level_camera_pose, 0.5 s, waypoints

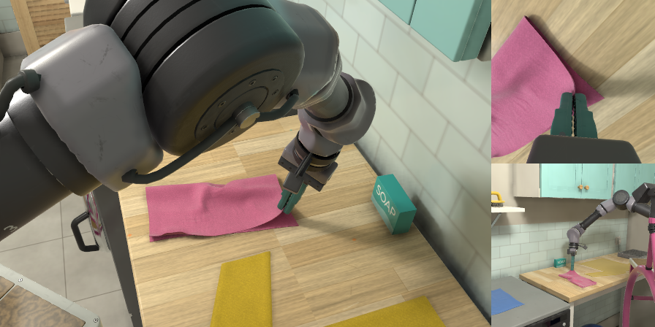R 82 628 570, -21 97 14, 81 25 -54, 2. Camera 1514, 1 68 73, 100 -2 0
R520657393479597514581525446002

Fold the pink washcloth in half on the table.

R522660390479597514581525446028
